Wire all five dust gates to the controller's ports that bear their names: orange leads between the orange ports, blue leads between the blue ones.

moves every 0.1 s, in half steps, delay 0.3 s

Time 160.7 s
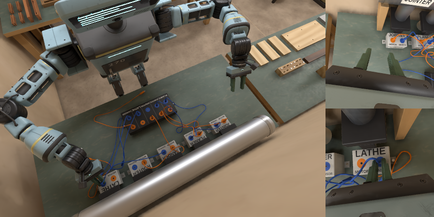C567 R430721243531583454417500444011e351649308 L603685355517578440404500472044e582647465

R498494503
R493484509500500500503
R487466520
R481448531500500500508
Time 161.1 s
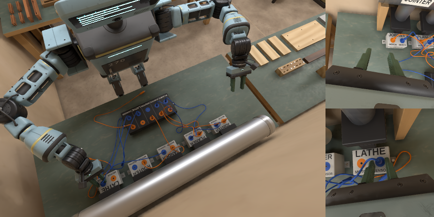C567 R430721243531583454417500444027e351649308 L603685355517578440404500472044e582647465

R477432543e457472530
R474422550502500501509
R474418553
R475424552500500500503
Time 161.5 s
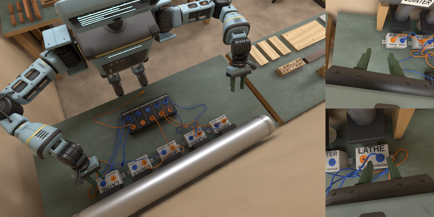C567 R427713247531583454417500444038e346647311 L603685355517578440404500472044e582647465

R481440541
R488462526
R494482511
hold
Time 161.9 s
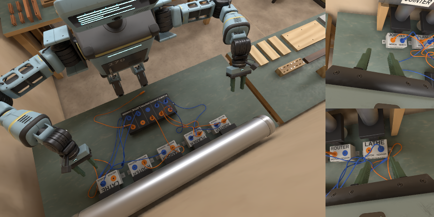C567 R422696258531583454417500444050e336643319 L603685355517578440404500472044e582647465

R500500500
hold
hold
R502500501501500498500
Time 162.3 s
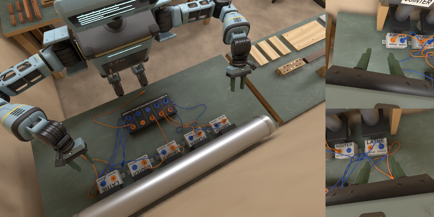C567 R420691262531583454417500444050e333642322 L603685355517578440404500472044e582647465

R506500505502500497500
R512500507503502492500
R520500510507502488500
R526498512509504482500
R531494516513504477500
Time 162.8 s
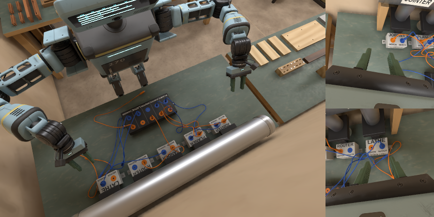C567 R421691262532583455417502444050e333642322 L603685355517578440404500472044e582647465

R537492521515506474500e497496500
R540488523516508469500e497496500
R546484525520508465500e496500502
R549480528525510461500e497504500
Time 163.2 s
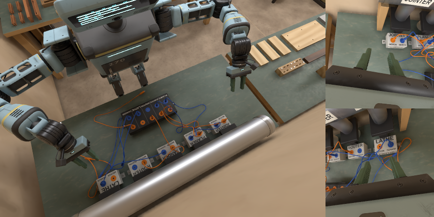C567 R427690266543581461417519448050e333643321 L603685355517578440404500472044e582647465

R551472529527512458500e497502500
R552466530530514455500e497500500
R554460529534516450500e497500500
R550452526538516448500e499502502
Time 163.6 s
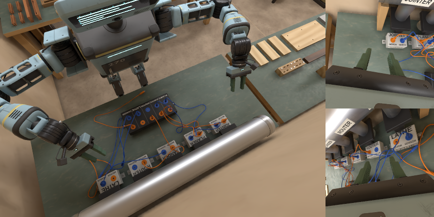C567 R437686271561573470422548460050e333643322 L603685355517578440404500472044e582647465

R548444522542518446500e499504502
R542436517546520444500e497504500
R537432511550522442500e499504502
R529426502554524440500e499504502
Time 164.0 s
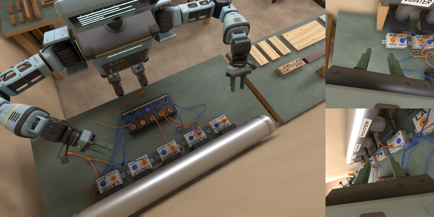C567 R449675278583551478447584492050e333643322 L603685355517578440404500472044e582647465

R520422493558524438500e497502500
R509426482560526438500e499504502
R498428470563528438500e496506502
R485430463566528435500e499506502
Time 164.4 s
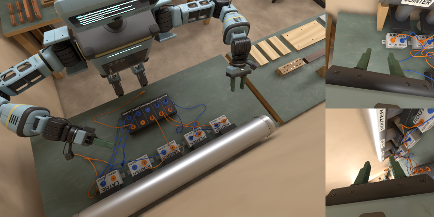C567 R455661279594524477483594530050e333643322 L603685355517578440404500472044e582647465

R473440454566530435500
R462452445567532433500
R449466438567534433500
R437482434567536433500
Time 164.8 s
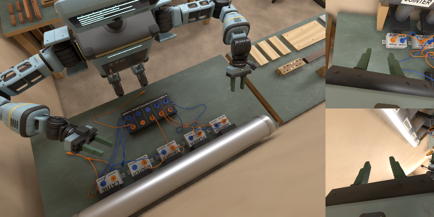C567 R454646272592494461533564569050e332644323 L603685355517578440404500472044e582647465

R427496434564538433500e497496500
R417500441562540429500
R409498450559542427500
R405510459558544428500
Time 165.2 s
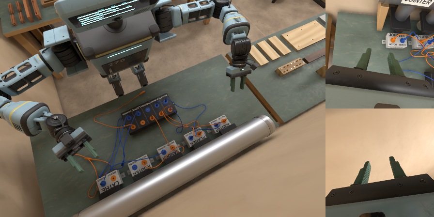C567 R442640258570481432570500572050e331645323 L603685355517578440404500472044e582647465

R404522471554546430500
R404538484551548434500
R404548497549550437500
R409552510544550443500
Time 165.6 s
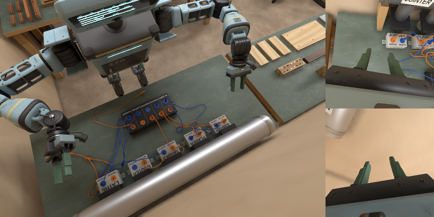C567 R420642247530492405566430527050e330645325 L603685355517578440404500472044e582647465

R415560518544546456500
R427576522546538470500e491494508
R438588528549534479500
R442590536549532482500
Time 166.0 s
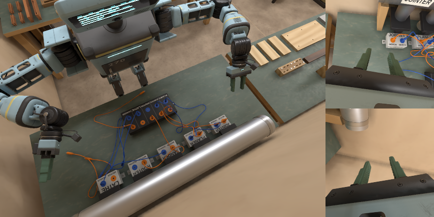C567 R400654248497522402533408478050e328646326 L603685355517578440404500472044e582647465

R447586545549530485500
R454574553547530485500
R460566558544528489500
R465560562543526490500
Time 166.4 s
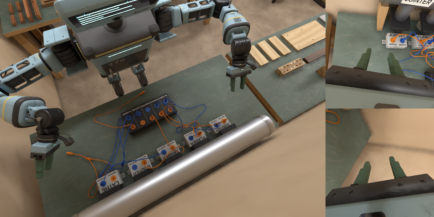C567 R388671255481552417513417445050e327646328 L603685355517578440404500472044e582647465

R471552564542524492500
R475542564539522495500
R477536563536520495500
R481528561534518496500
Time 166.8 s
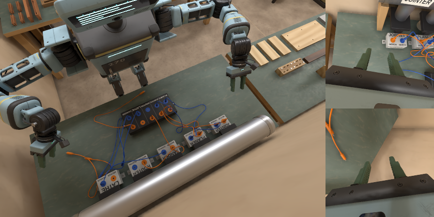C567 R380685268471577443494439421050e325647330 L603685355517578440404500472044e582647465

R483522558531516496500
R487520553530514498500
R491532544530508500500
R495546536532500502500
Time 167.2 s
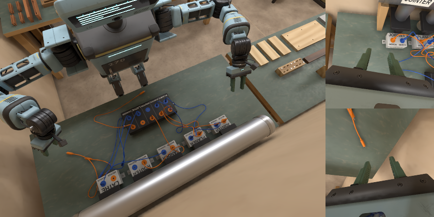C567 R375692281468590470480462410050e324648332 L603685355517578440404500472044e582647465

R497550530530494500500e502500494
R496544525526494500500e501500496
R497534520521496499500e501500496
R497526518516498499500e501502496
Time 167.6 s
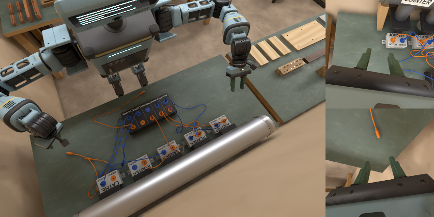C567 R373699291466594492476484404050e323648332 L603685355517578440404500472044e582647465

R499518514510498500500e501500498
R500512510507500501500
hold
R499502502501500498500
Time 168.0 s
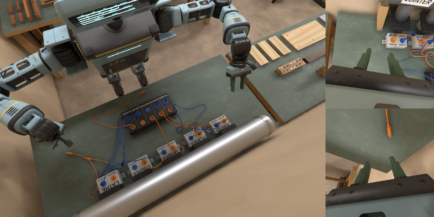C567 R372706295466594505479497402050e324648332 L603685355517578440404500472044e582647465

hold
R500500500500500500500
hold
R499502494501500506500
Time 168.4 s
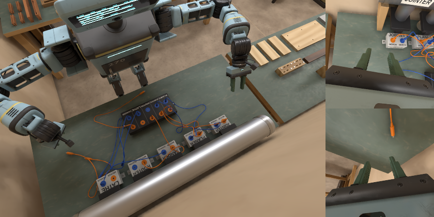C567 R372707296467594507479500402050e324649332 L603685355517578440404500472044e582647465

R501508486502500514500
R502516471506500528497
R505526454512500547500
R509534446513500555500e610494403
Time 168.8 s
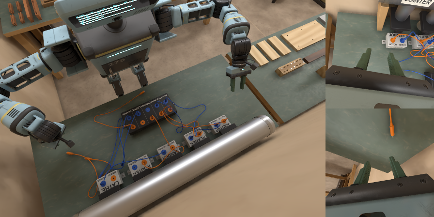C567 R372708295464593508479500402050e325648331 L603685355517578440404500472044e582647465

R512538446511500554500e616502415
R510530457510500543500e600502439
R507524475505498526500e568500464
R503516487503498512500
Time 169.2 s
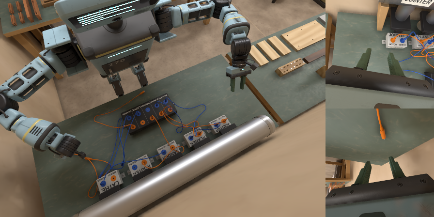C567 R373714285435575514479500402047e341647315 L603685355517579441404500472044e582647465

hold
R500502500500500500500
hold
hold
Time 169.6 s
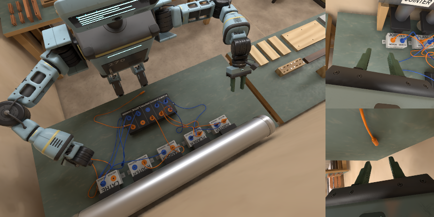C567 R374718280423561517479500402047e357648305 L603685355517578440404500472044e582647465

R500510500500498500494
R499524502498496499484
R498542503498492499500
R497552500498492499500
R499550502500494500500
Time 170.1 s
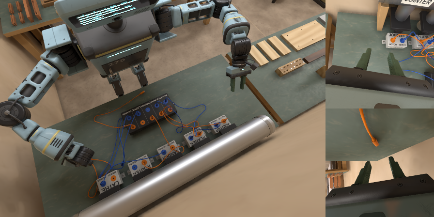C567 R374719280423561516480500402045e358649305 L603685355517578440404500472044e582647465

R500540500
R500528500
R500514500500500500497
R500506500
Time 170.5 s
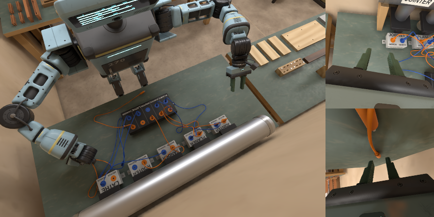C567 R374729281422562512485499401031e359653305 L603685355517578440404500472044e582647465

hold
hold
R500506497500498497472
hold
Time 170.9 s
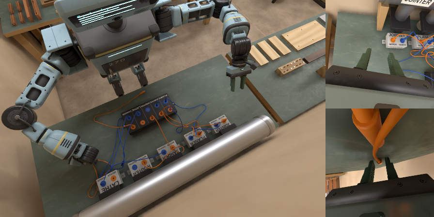C567 R374732281422561512485500401028e360655304 L603685356517578440404500472044e582647465

R498506493497500498500
hold
hold
hold
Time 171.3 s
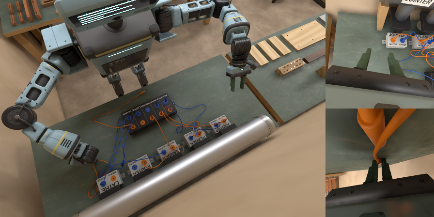C567 R374732281422562512485501401011e360655304 L603685356517578440404500472044e582647465

R502496494
R509484492e505486496
R525464484497500498500
R546448477494502495500
R561434466485504486500
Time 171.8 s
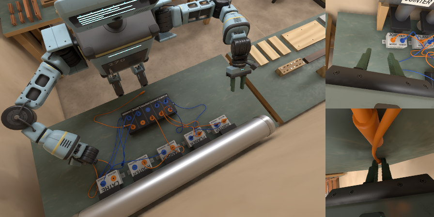C567 R375731280423562511485500401011e360654304 L603685355517578440404500472044e582647465

R572426459477508477500
R579420457467512464500
R581420457457516454500e483456509
R584422454452520445500e475462513
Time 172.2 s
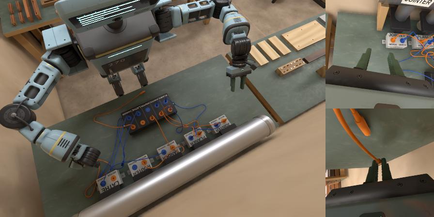C567 R385720274428569508483493402011e363649303 L603685355517578440404500472044e582647465

R588426452452524438500e471472515
R595438452454526432500e471482515
R601450451457528429500
R608464452461530427500
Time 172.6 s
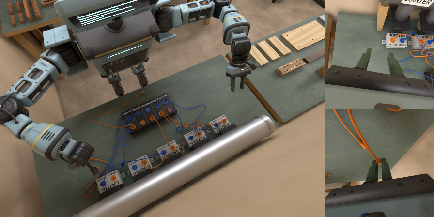C567 R406701263462592487459471413011e358639306 L603685355517578440404500472044e582647465

R608480455465528425500
R596504461471524430500
R576528470478518440500
R552556482486512456500
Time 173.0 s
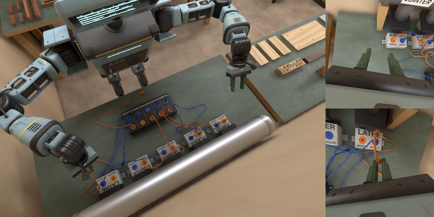C567 R426693255502594465431476432011e355639307 L603685355517578440404500472044e582647465

R527574491492506474500e493536502
R511578496496502489500e500528500
R501568498
R499550502500500500500
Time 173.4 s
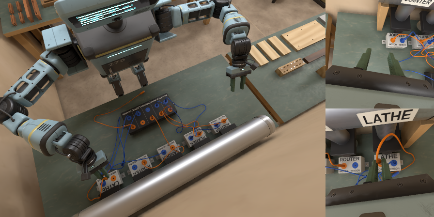C567 R441700249532581451418498443011e353647308 L603685355517578440404500472044e582647465

R499532502
R500516500
hold
hold
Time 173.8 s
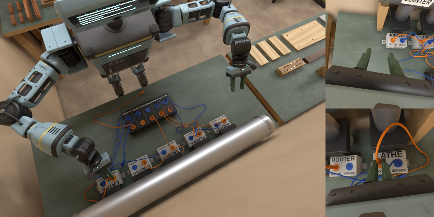C567 R442713249534579450417500444011e353653307 L603685355517578440404500472044e582647465

hold
R499506502
R500514503502500501500
R500518503
R500520503
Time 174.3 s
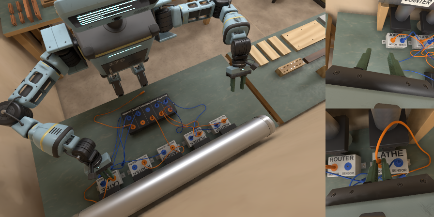C567 R442714249534579450417500444011e354653307 L603685355517578440404500472044e582647465

R499518502
R500516500
R500514500
R500514500
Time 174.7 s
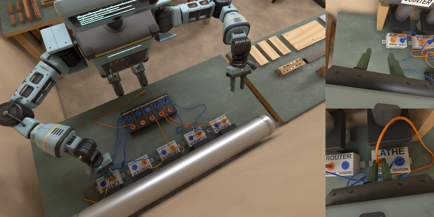C567 R442718250534580450417500444011e354655307 L603685355517578440404500472044e582647465

hold
R499512502504500501500
R499510502
hold
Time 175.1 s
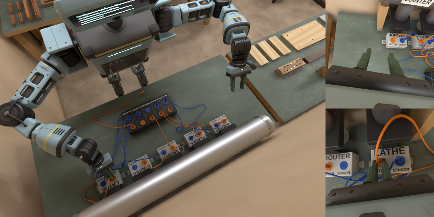C567 R442719249534579449417500444011e354656307 L603685356517578440404500472044e582647465

R499512502502500501500
R499518502
R499526502
R499532502
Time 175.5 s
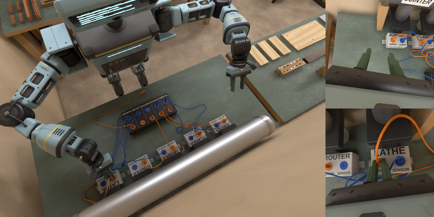C567 R442719249534580450417500444011e354656307 L603685355517578440404500472044e582647465

R499536502
R500528500
R499520502
R499510502
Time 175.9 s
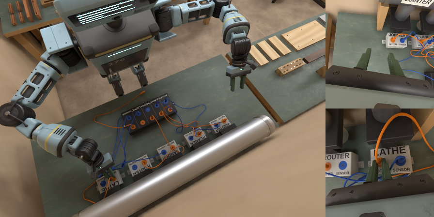C567 R442721249535579449417500444011e354657307 L603685356517578440404500472044e582647465

R499500502
R499498502
hold
hold
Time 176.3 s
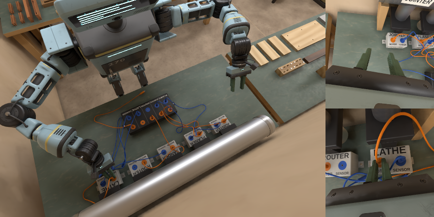C567 R442721249534580450417500444011e354657307 L603685355517578440404500472044e582647465

hold
R500500500500500500515
R500500500500500500516
hold
hold
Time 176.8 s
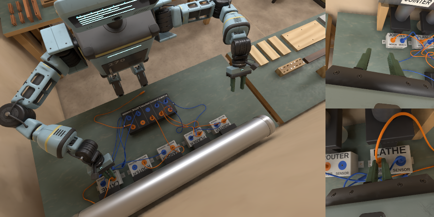C567 R442721249534580451417500444011e355657307 L603685355517578440404500472044e582647465

R496494505e497490500
R493484509
R489460514
R487440517499500502503
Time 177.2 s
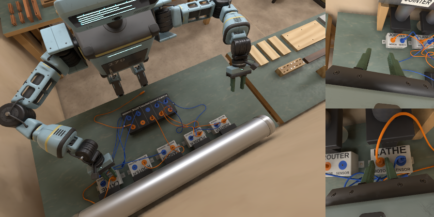C567 R442721250534580451417500444027e355657307 L603685355517578440404500472044e582647465

R488422516497494508500
R489416511493488515506
R488430506485476529500e496464502
R486450502479462544504e507462498
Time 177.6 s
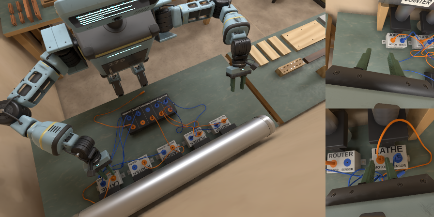C567 R439713252533580450417499444027e351653309 L603685355517578440404500472044e582647465

R482470501476452557500
R480482500474446566500
R476496502476444570500
R477494500478444571500e518474493
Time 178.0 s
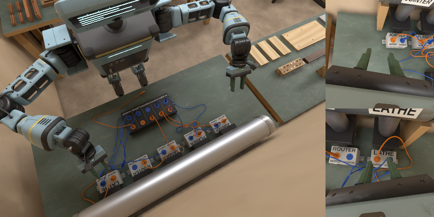C567 R436696254524581446436471429037e350644309 L603685355517578440404500472044e582647465

R477496500482446572500
R478498503485448575500
R478500503490448575500
R478504503493448578500e525478491
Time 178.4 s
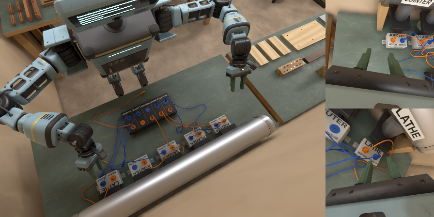C567 R432695254509579439485441421037e353640308 L603685355517578440404500472044e582647465

R479510504497450579500e530476490
R482512504500452578500e535476491 Le500496500
R482520504503456575500e536484490
R482528504503462568500e527508488
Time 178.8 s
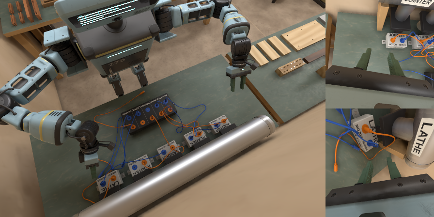C567 R426695254491573433550445433037e358636307 L603685355517578440404500472044e582647465

R486544505504472551500e521524489
R490562503504482534500e520538487
R496570499502492517500e514550488
R500574500
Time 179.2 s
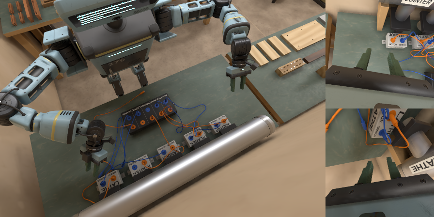C567 R422699255476564427589485457037e364633304 L603685355517578440404500472044e582647465

R499562502
R501532498
R499518502
hold
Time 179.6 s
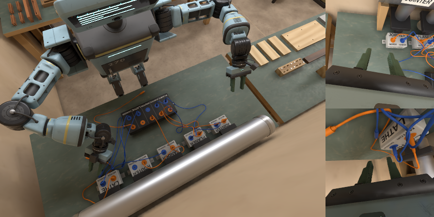C567 R421714255472562427594501465037e368643302 L603686355517579441404500472044e582647465

R500500500
hold
hold
hold
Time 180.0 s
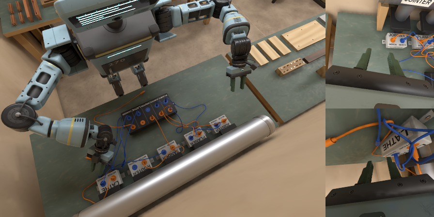C567 R421718255472562426594500465037e369646301 L603685355517578440404500472044e582647465

R500508503500498500500
R504516505500494500492
R507526508500492500500
R507530508499490502497
R505534504499490502500
R501536498500494500500
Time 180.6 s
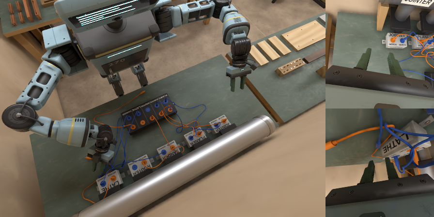C567 R422720256474562426594500467029e369646301 L603685355517578440404500472044e582647465

R498534493
R497530490500498500500
R496522489e496522502
R493514492500500500495e489524504
